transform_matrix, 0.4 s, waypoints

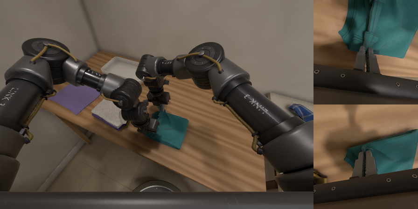R 548 -28 58, -10 -20 -97, -36 -90 22, 4. L 411 24 66, 11 -27 -96, -37 -90 21, 5. Base. Head 0 52. Camera 125 0 644, 61 0 -79, 0 -100 0
right matrix: 0.927 -0.363 -0.095 0.548 -0.375 -0.905 -0.202 -0.028 -0.013 0.223 -0.975 0.058; gripper: 0.004
left matrix: 0.921 -0.374 0.107 0.411 -0.335 -0.903 -0.269 0.024 0.197 0.212 -0.957 0.066; gripper: 0.005
base: 0.000 0.000 0.000
head: 0.000 0.909

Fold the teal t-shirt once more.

right matrix: 0.916 -0.387 -0.103 0.552 -0.400 -0.885 -0.236 -0.021 0.000 0.258 -0.966 0.041; gripper: 0.000
left matrix: 0.911 -0.405 0.080 0.416 -0.360 -0.874 -0.325 0.037 0.201 0.267 -0.942 0.045; gripper: 0.000
head: -0.001 0.909
